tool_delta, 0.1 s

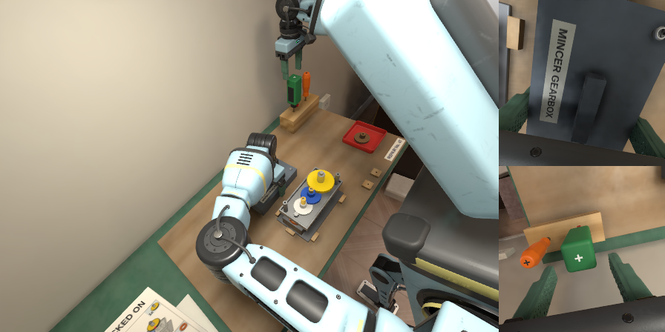R 77 444 761, 0 100 0, -67 0 -74, 64. L -44 671 436, 0 100 0, -76 0 66, 98. Base. Camera 706, -13 78 62, 99 17 0

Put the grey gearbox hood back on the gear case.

L500500496500500500490 B500500500
